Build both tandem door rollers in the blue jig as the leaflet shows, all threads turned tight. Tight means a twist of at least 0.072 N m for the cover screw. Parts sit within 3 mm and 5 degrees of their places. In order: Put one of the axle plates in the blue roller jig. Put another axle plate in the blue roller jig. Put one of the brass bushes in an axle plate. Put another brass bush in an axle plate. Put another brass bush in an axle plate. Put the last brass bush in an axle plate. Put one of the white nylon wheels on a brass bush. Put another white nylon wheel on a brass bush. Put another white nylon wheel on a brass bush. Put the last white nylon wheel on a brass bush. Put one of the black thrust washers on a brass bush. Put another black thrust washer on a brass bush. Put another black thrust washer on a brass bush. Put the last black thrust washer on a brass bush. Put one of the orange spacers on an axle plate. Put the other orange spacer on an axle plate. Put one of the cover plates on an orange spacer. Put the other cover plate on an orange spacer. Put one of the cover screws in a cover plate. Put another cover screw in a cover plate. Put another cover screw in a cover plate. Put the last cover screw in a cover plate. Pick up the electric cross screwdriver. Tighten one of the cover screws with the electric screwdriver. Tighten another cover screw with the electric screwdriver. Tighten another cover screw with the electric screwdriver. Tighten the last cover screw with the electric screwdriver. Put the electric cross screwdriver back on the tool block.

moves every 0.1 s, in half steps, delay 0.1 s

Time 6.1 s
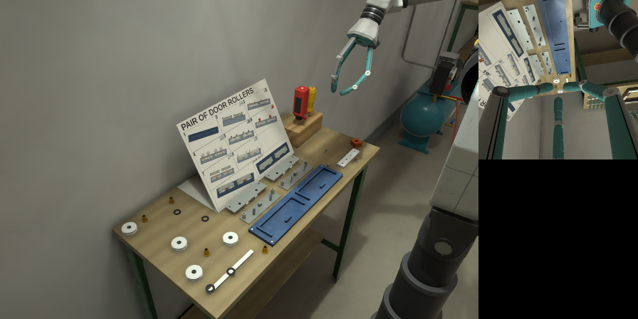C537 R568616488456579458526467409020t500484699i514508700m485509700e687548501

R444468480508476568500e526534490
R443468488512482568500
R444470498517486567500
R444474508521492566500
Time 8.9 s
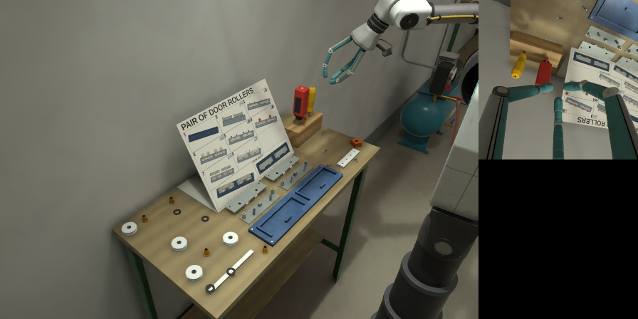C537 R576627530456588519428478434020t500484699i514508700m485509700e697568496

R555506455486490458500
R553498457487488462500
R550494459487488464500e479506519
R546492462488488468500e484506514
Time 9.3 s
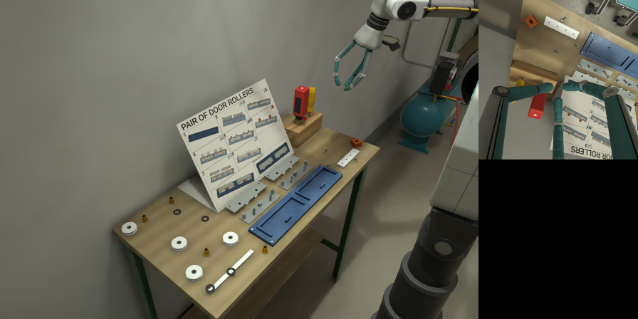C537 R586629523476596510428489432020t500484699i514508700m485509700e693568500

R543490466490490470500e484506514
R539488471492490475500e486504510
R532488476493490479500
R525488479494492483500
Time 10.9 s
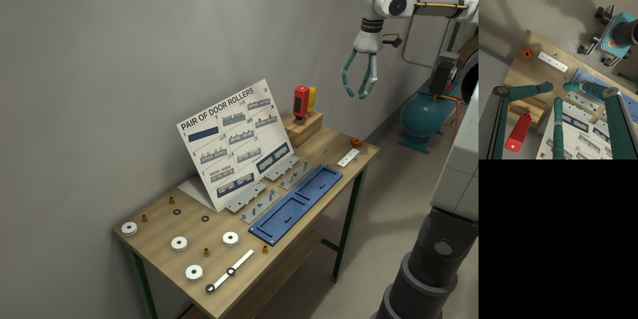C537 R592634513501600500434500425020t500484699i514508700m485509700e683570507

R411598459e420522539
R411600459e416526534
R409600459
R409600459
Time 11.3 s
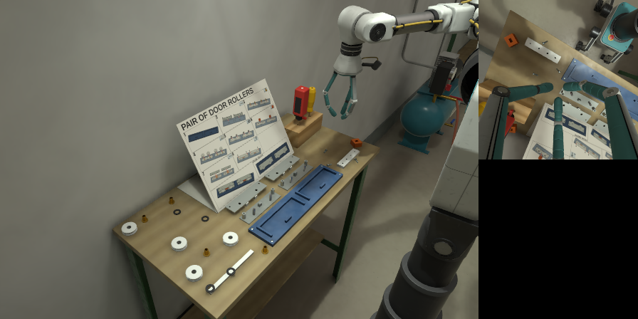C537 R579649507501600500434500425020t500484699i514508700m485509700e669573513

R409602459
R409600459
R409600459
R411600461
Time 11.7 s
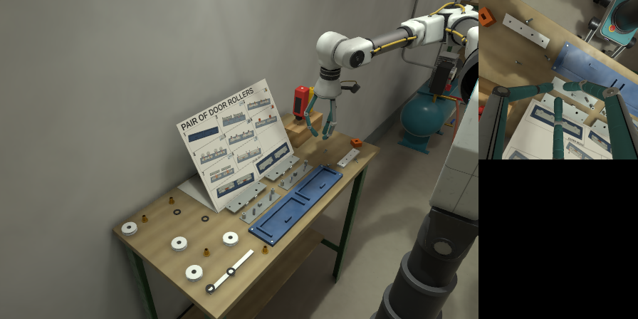C537 R564665502501600500434501425020t500484699i514508700m485509700e653580518

R413598461
R420594464
R442580471e436542493
R464564481e462528495
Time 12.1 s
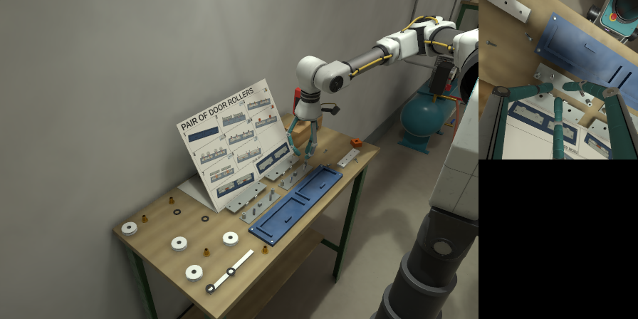C537 R551681496501600500434500425020t500484699i514508700m485509700e637589518

R483540490
hold
R497506495500500502500
hold
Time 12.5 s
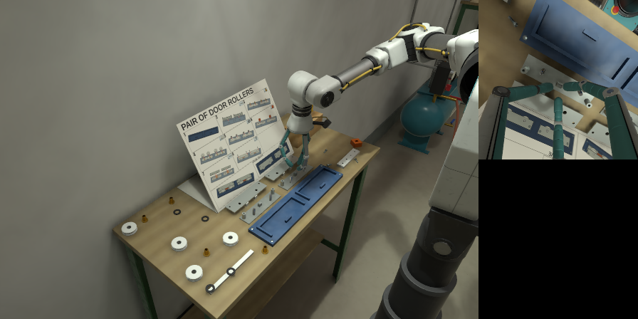C537 R546689494501600500434500425020t500484699i514508700m485509700e631593518

hold
hold
R503512496
R503526496
R503536494
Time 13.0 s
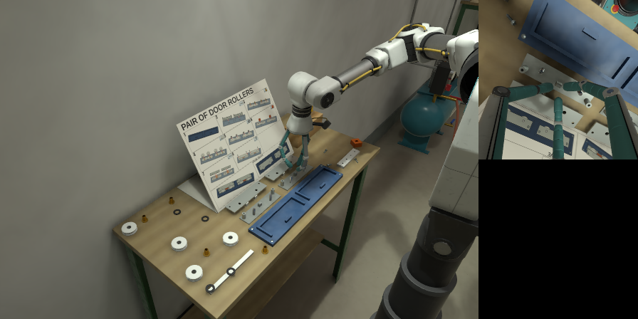C537 R546690494500600500434500425020t500484699i514508700m485509700e631593518

R501538496
R501532496
R500522498
R500512498
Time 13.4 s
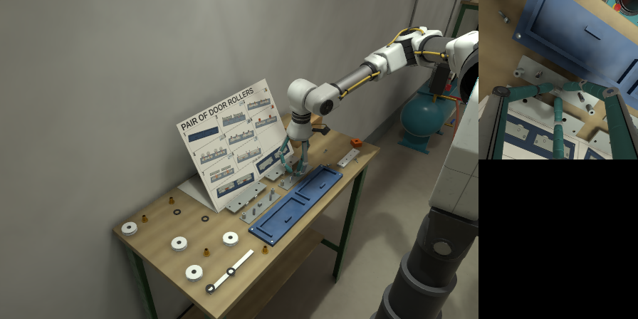C537 R546696494500600500434500425020t500484699i514508700m485509700e630596517

hold
hold
hold
hold
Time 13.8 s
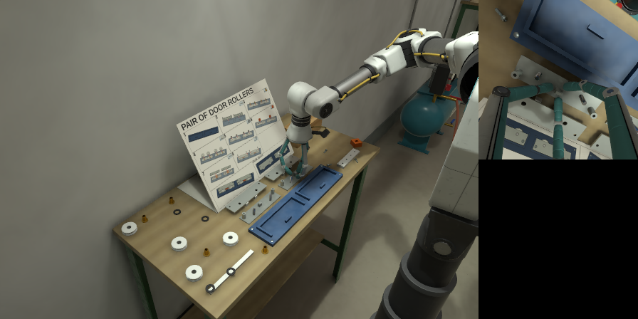C537 R546698494500600500434500425020t500484699i514508700m485509700e630597517

Rt500505500i495497500m505497500
hold
Rt500505500i495497500m505497500
Rt500505500i495497500m505497500
Rt500501500i495497500m505497500
Rt500502499i496498498m504498498
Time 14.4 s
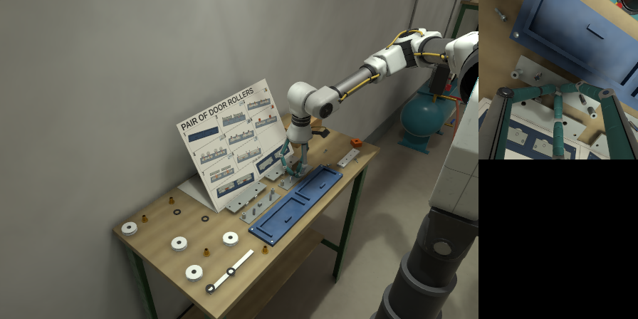C537 R546697494500600500434500425009t500489700i509505700m491505700e630597517

Rt500507497i492496496m508495496
Rt500511496i487493494m513493494
hold
Rt500508497
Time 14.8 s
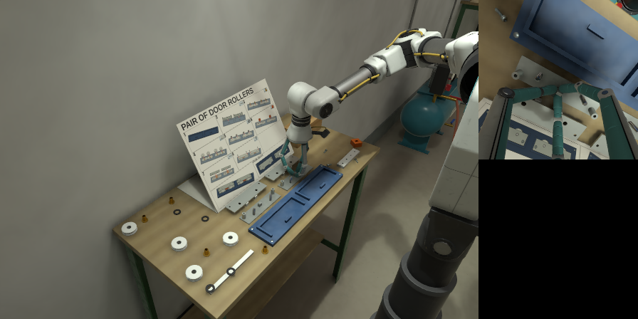C537 R546698494500600500434500425005t500492699i508503699m492504699e630597517

Ri487495495
Rm513495495
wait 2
R501476496
R505456493
R525438477
R551432457
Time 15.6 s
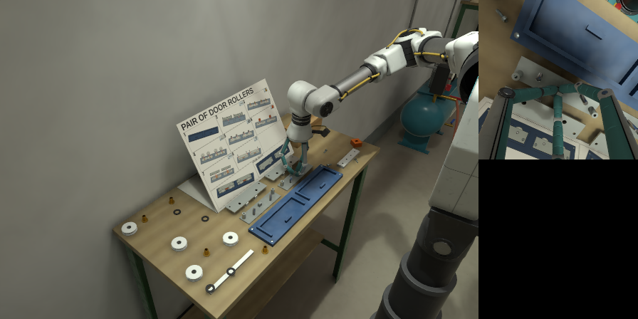C537 R546696494500600500434500425004t500492698i508504699m492504699e631596517

R574446438500498500500
R585464429t500506498m514495494
R573490440
R553508455i486496494
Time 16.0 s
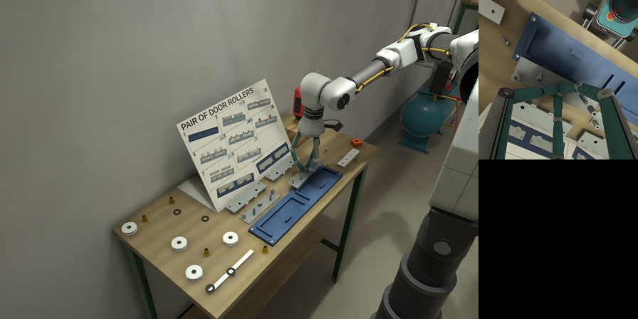C537 R555687487499600500434500425004t500492698i508503699m492504699e639593518

R530512474
hold
hold
Rm514496495
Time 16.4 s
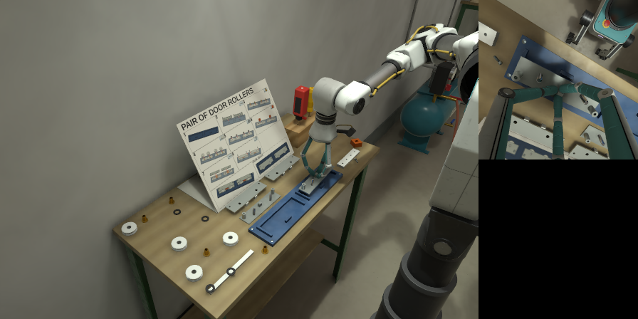C537 R562689481500600500434500425004t500493698i508504699m492504699e643594517

hold
hold
hold
R500500498500502498500t500504499i485496495
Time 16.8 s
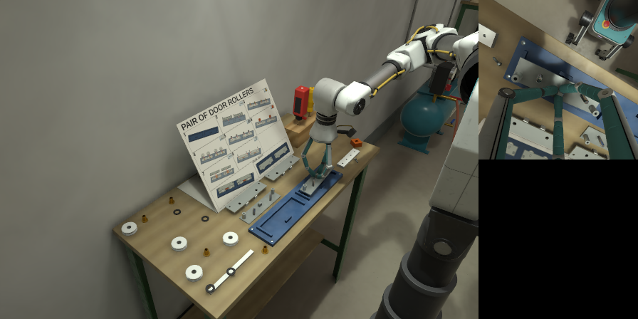C537 R562689481500600500434500425004t500493698i508504699m492505699e643594517

R500506498e498494502
R500510498498504498500
R498512498i485496494
R499510496
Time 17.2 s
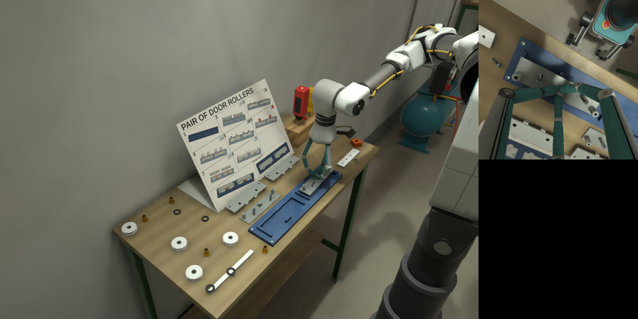C537 R562690481501600500434500425004t500492699i508504699m492505699e642594517

R497508495
R495506495
R496506497498500500500
R498508500496500501500i485497495
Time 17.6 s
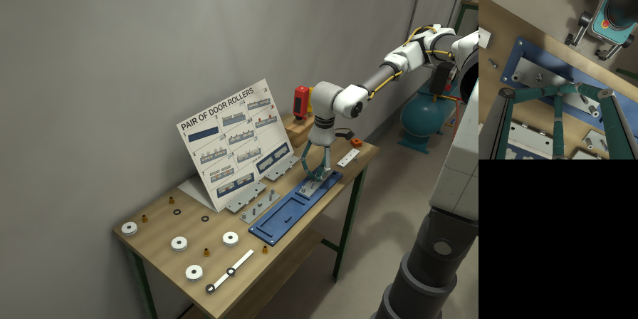C537 R562692481501600499433500426004t500492699i508504699m492505699e641594517

R500510500491500505500
R502512500487500506500
R504508501489500506500i485497494
R502504500
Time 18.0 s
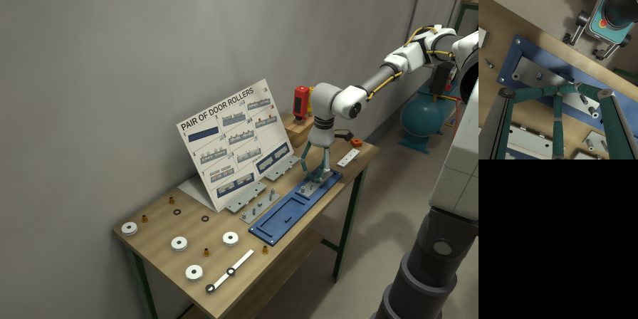C537 R561694481500600495433496426004t500492699i508504699m492504699e643594517

R502500498495500503500
Rt500504499m514497495
hold
hold
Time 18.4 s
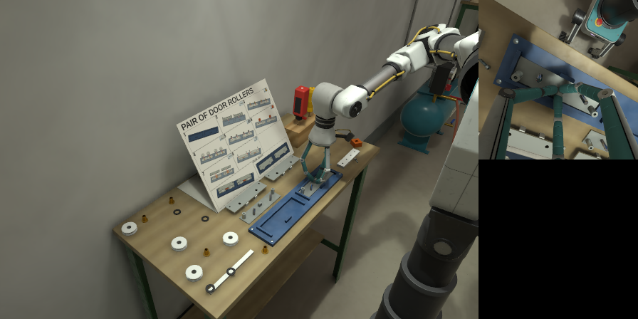C537 R561695481497600491433492426004t500492699i508504699m492504699e645594517

Rt500503499m515497495
R501500496t500502499i492499497m507498497
Rt500501500i500500501m500499500
Rt500499500i501500500m499500500
Rt500498500i501501500m499501500
Rt500497500i501501499m498502500
Rt500497500i502502499m497502500
Rt500493501i504503500m494504501
Rt500492501m493505501
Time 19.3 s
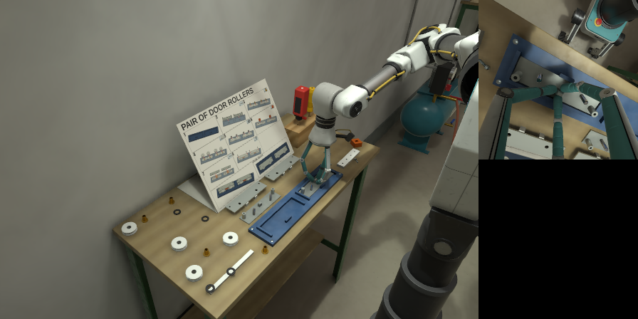C537 R562695481497600491433492426008t500490698i510505699m491505699e645594517

Rt500491501m493505501
Rt500493501m493504501
R500490500t500494502m493503502
R498470500m493503502
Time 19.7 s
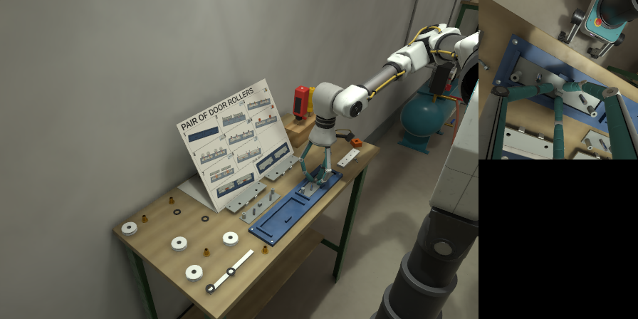C537 R562695481497600491433492426018t500484698i514507699m488508698e645594517

R481454489502500500500m494503502
R451448473504500499500t500502500
R420458454t500504499m503498500
R393474440507498497500t500504499
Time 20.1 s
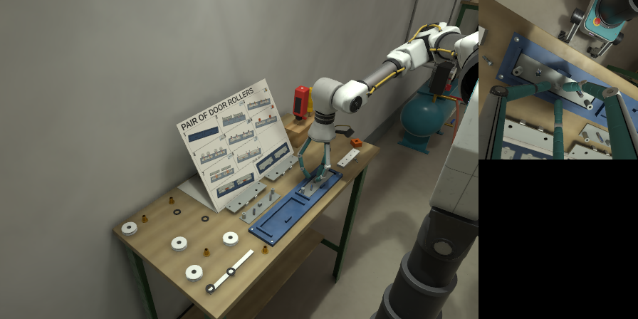C537 R559690480497600492433492426026t500480700i514507699m481511700e643593517

R380486434m504497499e360524488
R375492427508498499500e354526479
R373494427508500499500e355520471
R373496427508500499500
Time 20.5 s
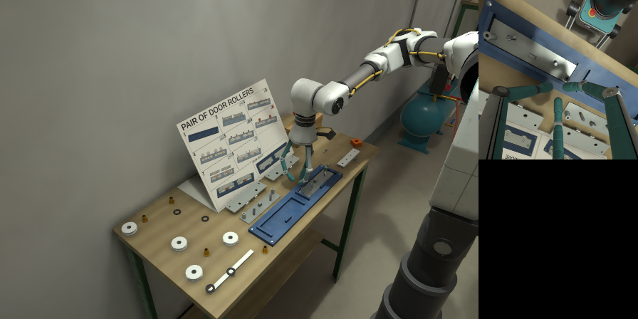C537 R542687471499600494434495425020t500483699i514508699m485508699e623597516

R375498429506500499500
R378498432506498499500
R399506443
R429518457504498501500
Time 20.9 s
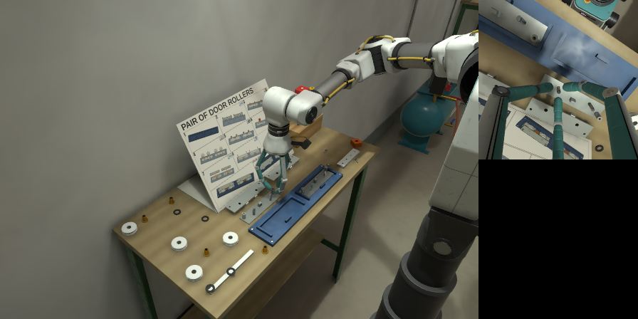C537 R523687461500600498434499425020t500483699i514508699m486508699e600600509

R459522474
R482518485
hold
hold
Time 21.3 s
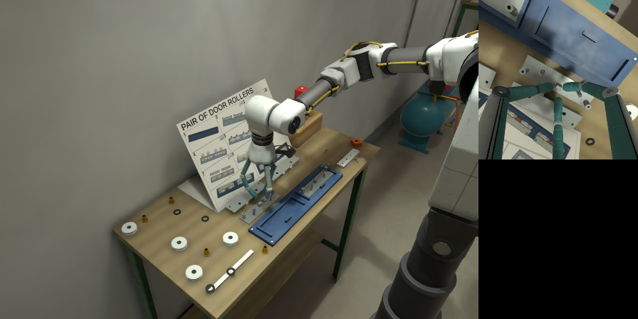C537 R513690456501600500434500425020t500483699i514508699m486508699e590602504

hold
R500498498
hold
R500504498
R500518498
R500530498
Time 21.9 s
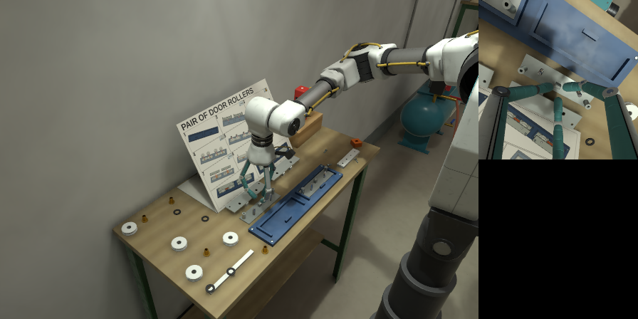C537 R513690456500600500434500425020t500483699i514508699m486508699e590603504

R502536498
R503532496
R501526496
R501516496
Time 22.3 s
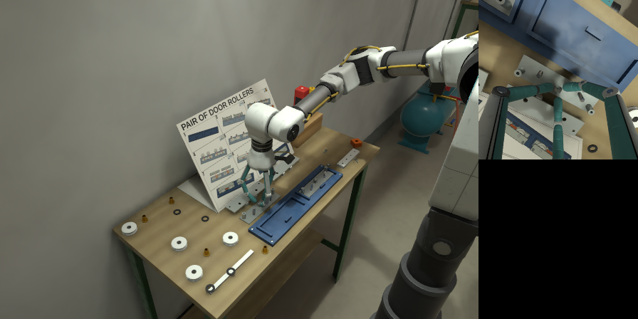C537 R513695456500600500434500425020t500483699i514508699m486508699e590605503

hold
hold
hold
hold
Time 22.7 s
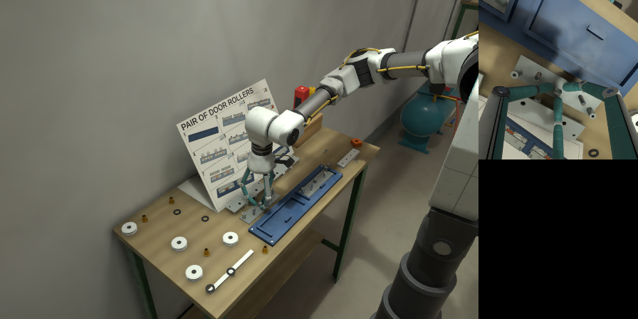C537 R513698456500600500434500425020t500483699i514508699m486508699e590606502

R500498498t500505500i496498500m504498500
hold
Rt500505500i496498500m504498500
Rt500505500i496498500m504498500
Rt500501500i496498500m504498500
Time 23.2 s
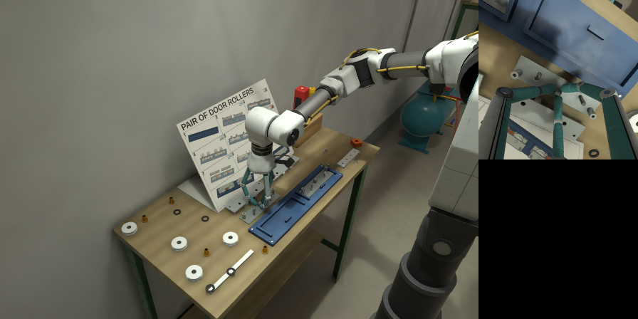C537 R513698456500600500434500425011t500488700i510506699m489506699e590606502

Ri496498500m500501500
Rt500504498i496498498m504498498
Rt500509497i492495496m509495496
Ri492496496
Rm509495497
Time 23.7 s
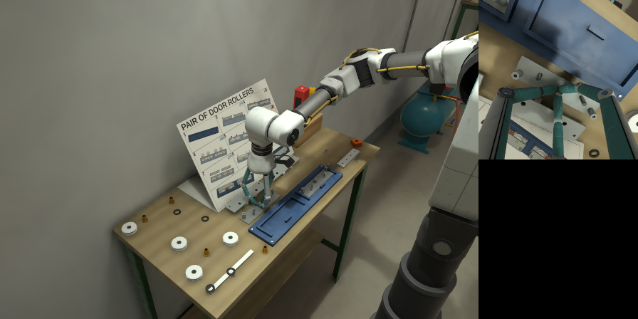C537 R513698456500600500434500425006t500491699i507503699m490505699e590606502

Rt500505499i492497497m509495497
hold
Rm509496497
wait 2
R501478496
R505456493e500474512
R525438477
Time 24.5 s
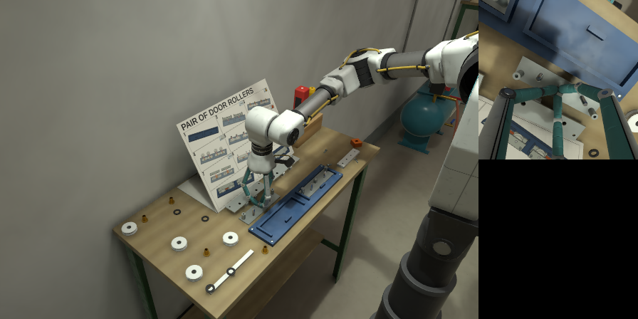C537 R513697456500600500434500425005t500492699i507503699m491504699e590606502

R551434457i491498497m510497497
R574446436t500505498i490497496m511497496
R585464429t500506497i488496495m513496495
R572488438t500506497i487495495m514495494
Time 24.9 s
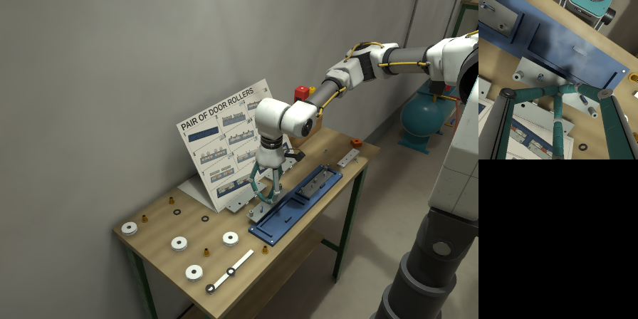C537 R521688450499600500434499425004t500493699i507504699m491505699e592602505

R551508455
R528512472i486496495
R514508486m513495495
hold
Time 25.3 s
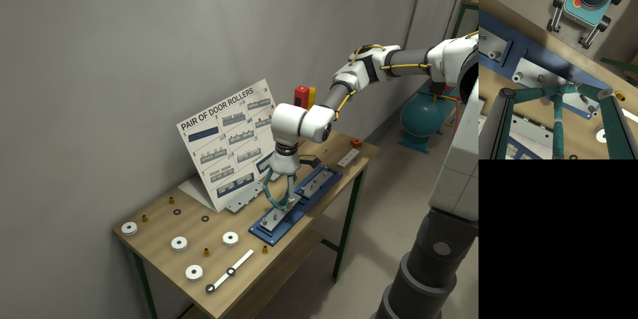C537 R528689443500600500434500425004t500494698i507504699m491505699e595605505

hold
hold
hold
R500500498498500500500
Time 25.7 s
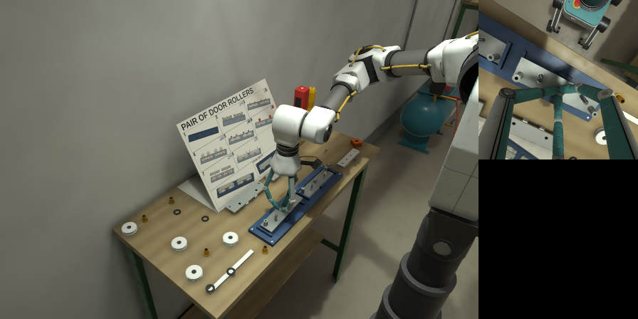C537 R529689443500600500434500425004t500494698i507504699m491505699e595605505

R502504500496502497500
R501506504492504497500t500504499m514496495
R501508504
R500510502
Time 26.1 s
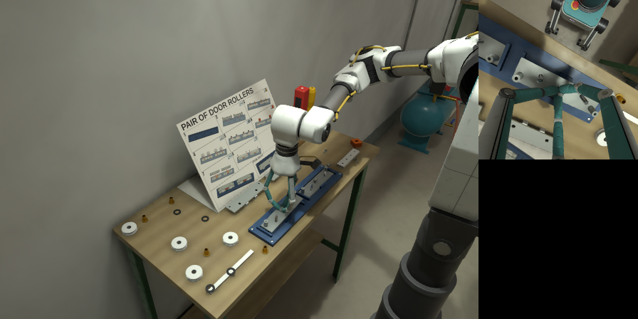C537 R529690443501600497433499425004t500493698i507504699m491505699e596605505

R498510498i485497494
R496508497498500500500
R494506497
R496506497496500501500i486497495
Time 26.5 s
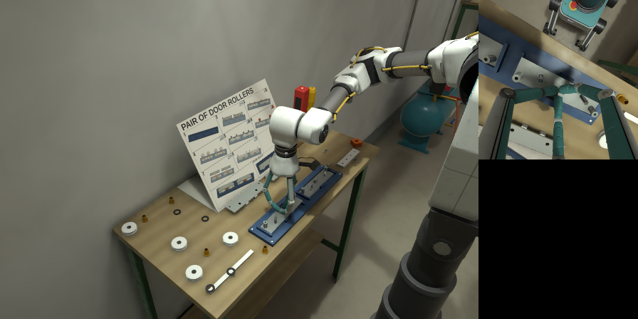C537 R529692444501600496433498426004t500494698i507504699m491505699e597606505

R500508500493500503500
R502510500489500506500t500504499
R504510503487500508500
R502508500
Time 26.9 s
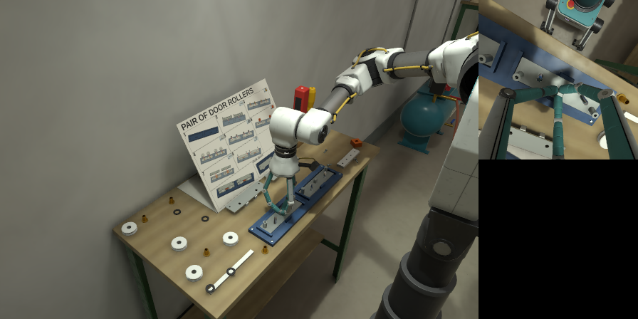C537 R529694444500600492433494426004t500493699i507504699m491505699e599607506

hold
Rt500503499
Rm515496495
hold
Rm515497495
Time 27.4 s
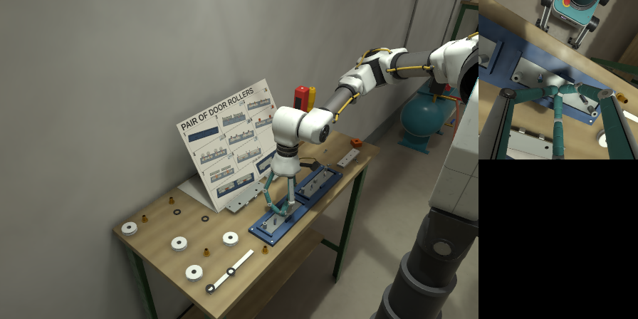C537 R529695444497599488433490426004t500493699i507504699m491505699e602608507

R500500498t500502499i489498496m511498496
Rt500501500i496499499m504499499
Rt500499500i501500500m499500500
Rt500499500i501501500m499501500
Rt500498500i501501500m498501500
Rt500497500i502502500m497502500
Rt500492500i505503499m494504500
Rt500489501i506504500m491505501
Rt500489501m490506501
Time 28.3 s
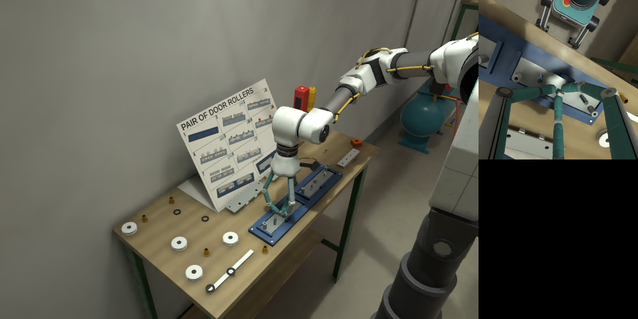C537 R529695444497599488433490426014t500488698i512507699m489507698e602608507

Rt500491501m490505502
R500498498t500493501m490504502
R500484498m490504503
R497466493500504500500
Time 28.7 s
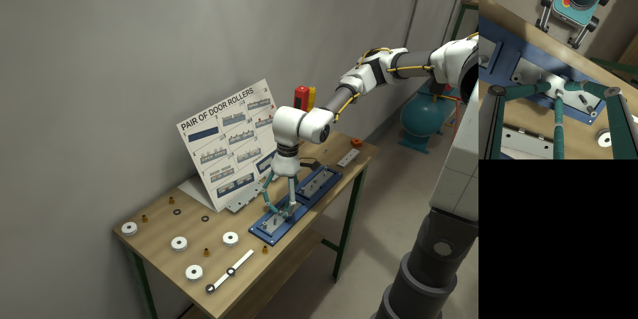C537 R529694444498599488433490426025t500479699i516509699m485510698e602608507

R488448474502518498500t500499501m491503503
R477440446505536497500t500504500m500499500e450488483
R468448417507554493500t500505500m506497499e421500462
R458462399509566491500m507497499
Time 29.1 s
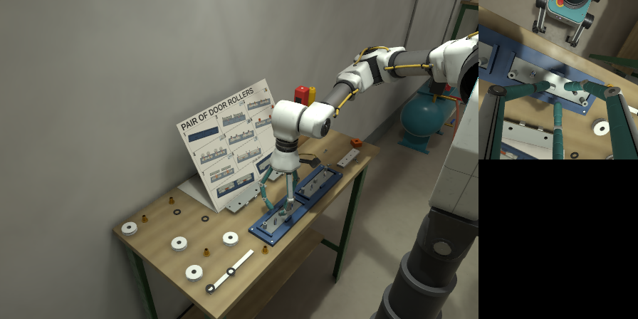C537 R527687440497599490426491434030t500479700i516509699m477512700e599606507

R454484388511574492500m505498499
R452502386511578494500
R454516388511576495500
R458526397510572497500
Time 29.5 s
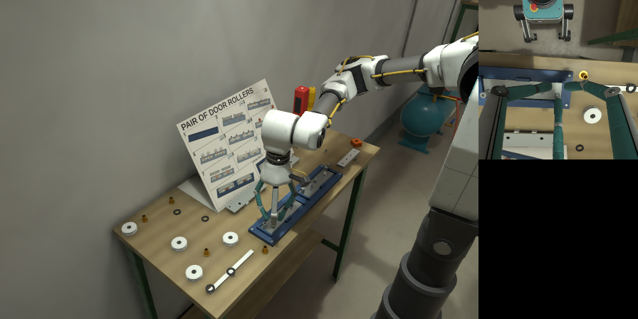C537 R520685424499600496406498466024t500481700i516509699m483510699e583610496

R469532421508554499500
R481534449506536499500
R490526472
hold
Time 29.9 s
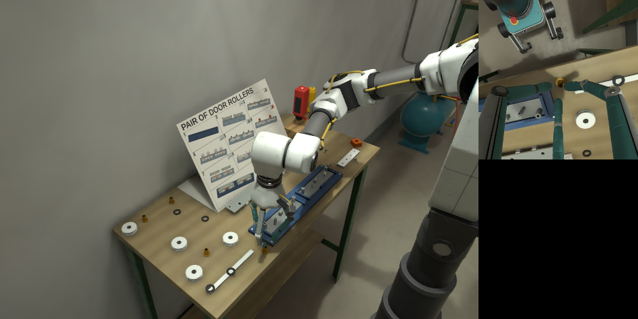C537 R515690413500600500400500494024t500481700i516509699m483510699e573617483

hold
hold
hold
R500512498
R500522498
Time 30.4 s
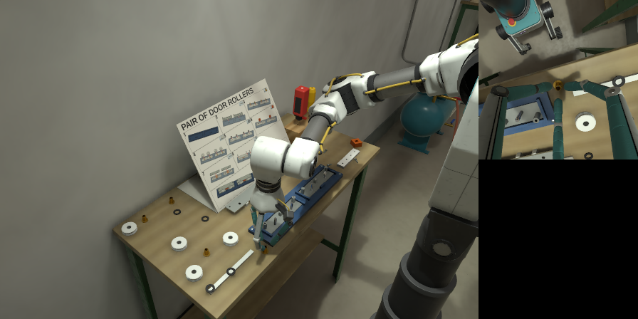C537 R514691412500600501400500496024t500481700i516509699m483510699e573618482

R500530498
R501530496
R501526496
R500520498
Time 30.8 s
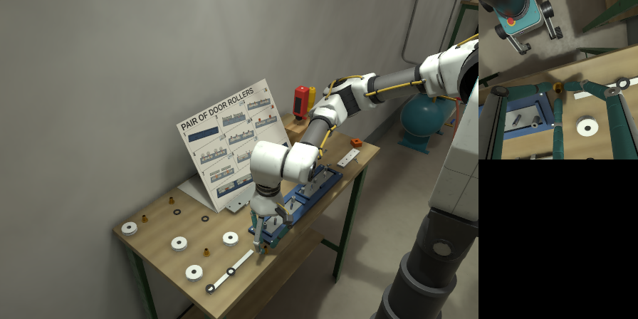C537 R514695412500600501400500496024t500481700i516509699m483510699e573620481

hold
hold
hold
hold
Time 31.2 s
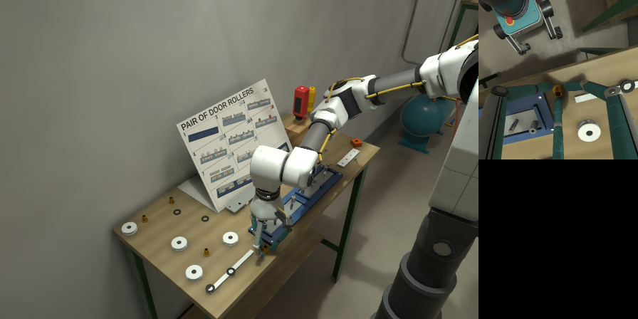C537 R514698412500600501400500496024t500481700i516509699m483510699e574621480

Rt500504500i498499500m502499500
Rt500506500i496498500m504498500
Rt500506500m504498500
Rt500506500i496498500m504498500
Rt500506500i496498500m504498500
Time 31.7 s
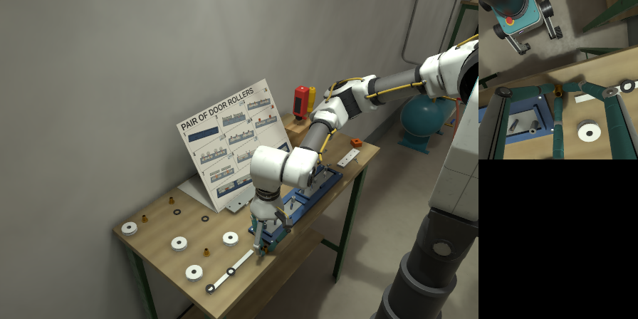C537 R514698412500600501400500496016t500487700i512507699m487508699e574621481

Rt500506499i496498500m504498500
Rt500501499i500499500m504497500
Rt500504498i495497498m504497498
Rt500508497i490494496m509494496
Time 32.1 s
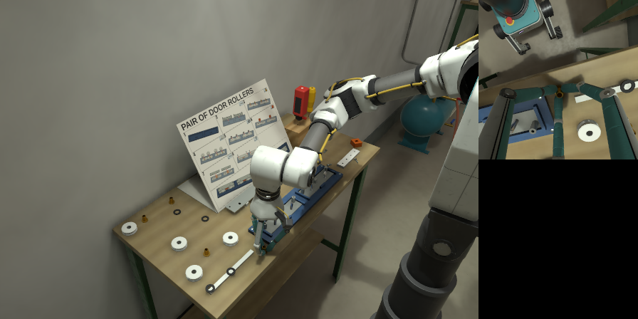C537 R514698412500600501400500496009t500491700i510506700m489507700e574621481

Rt500509497i489494495m509495495
hold
Ri489494496m510496497
hold
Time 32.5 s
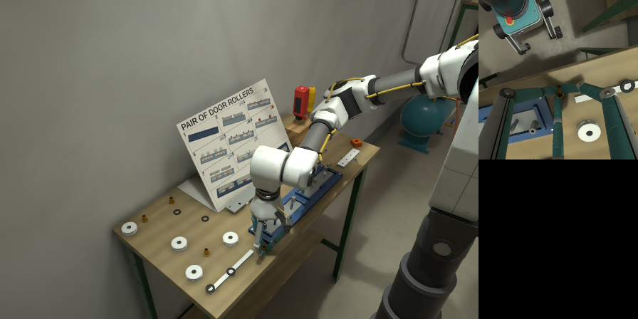C537 R514698412500600501400500496007t500493699i510506699m490505699e574621481

Rm510496497
hold
hold
R502478500e497486510
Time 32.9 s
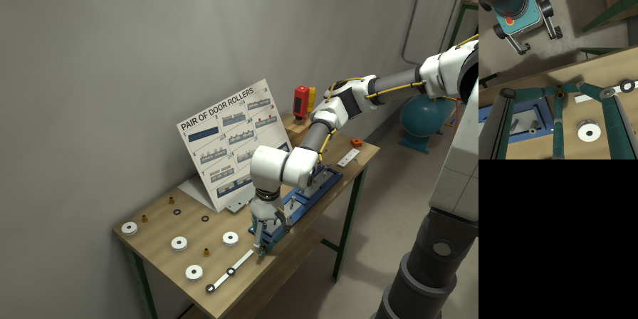C537 R514698412500600501400500496007t500493699i510506699m491506699e574621481

R507458507e501478520
R521444533e520470545
R541442565e545468567
R556444591e569466585
